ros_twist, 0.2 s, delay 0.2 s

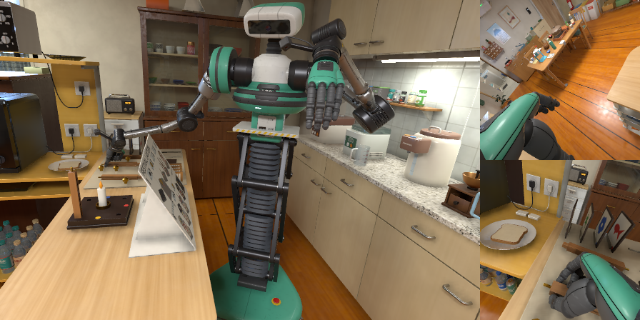R 37 -815 863, 17 -38 -91, -91 -41 0, 10, tips 16 29 125, 15 66 126, 6 44 74, -10 40 66, -21 39 59. L 535 167 1268, 0 0 -100, -100 0 0, 96, tips 15 12 123, 21 -106 124, 4 -106 125, -13 -107 122, -28 -104 102. Base. Camera 1182 142 1367, -93 -20 -32, -23 97 6

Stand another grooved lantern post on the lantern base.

right_twist: {linear: {x: -0.003, y: 0.002, z: 0.012}, angular: {x: 0.00, y: 0.00, z: 0.00}}
right_gripper: {position: 0.000}
right_thumb: {thumb_x: 0.004, thumb_y: 0.002, thumb_z: -0.003}
right_index: {index_x: 0.004, index_y: -0.001, index_z: -0.003}
right_middle: {middle_x: 0.001, middle_y: -0.001, middle_z: -0.008}
right_ring: {ring_x: 0.000, ring_y: 0.000, ring_z: -0.005}
right_little: {little_x: 0.000, little_y: 0.000, little_z: 0.000}
left_twist: {linear: {x: 0.000, y: 0.000, z: 0.000}, angular: {x: 0.00, y: 0.00, z: 0.00}}
left_gripper: {position: 0.096}
left_thumb: {thumb_x: 0.000, thumb_y: 0.000, thumb_z: 0.000}
left_index: {index_x: 0.000, index_y: 0.000, index_z: 0.000}
left_middle: {middle_x: 0.000, middle_y: 0.000, middle_z: 0.000}
left_ring: {ring_x: 0.000, ring_y: 0.000, ring_z: 0.000}
left_little: {little_x: 0.000, little_y: 0.000, little_z: 0.000}
cmd_vel: {linear: {x: 0.000, y: 0.000}, angular: {z: 0.00}}
